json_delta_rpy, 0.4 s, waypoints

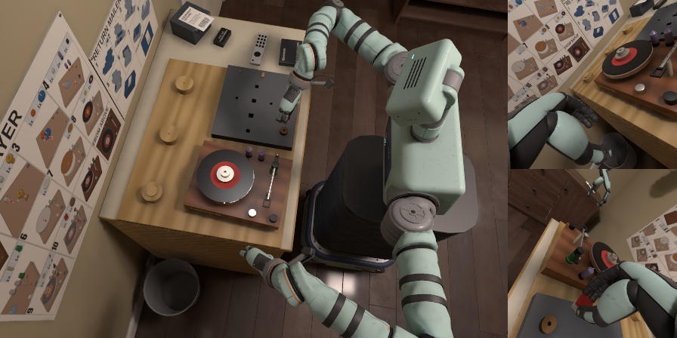R 435 -80 161, 0 -1 -100, 48 88 -1, 14, tips 13 25 105, 20 52 106, 5 51 106. L 457 358 164, -4 -13 -99, -94 33 0, 38, tips 12 -14 104, 18 -64 105, 3 -65 105. Base. Camera 488 503 1095, 2 -39 -92, -99 -15 4

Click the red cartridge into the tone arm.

{"right": {"position": {"x": 7.7, "y": 104.5, "z": -0.1}, "rotation": {"roll": 0.1, "pitch": -0.2, "yaw": -24.7}, "grip": 0.00, "thumb": {"thumb_x": 1.0, "thumb_y": 10.0, "thumb_z": -2.7}, "index": {"index_x": -0.6, "index_y": -4.0, "index_z": -1.2}, "middle": {"middle_x": -0.2, "middle_y": -5.5, "middle_z": -2.3}}, "left": {"position": {"x": -0.2, "y": 0.9, "z": 0.0}, "rotation": {"roll": -0.1, "pitch": 0.0, "yaw": 0.0}, "thumb": {"thumb_x": 0.1, "thumb_y": 0.0, "thumb_z": 0.0}, "index": {"index_x": 0.0, "index_y": -0.1, "index_z": 0.0}, "middle": {"middle_x": 0.0, "middle_y": -0.1, "middle_z": 0.0}}, "base": {"forward": 0.0, "left": 0.1, "turn_left": 0.0}}
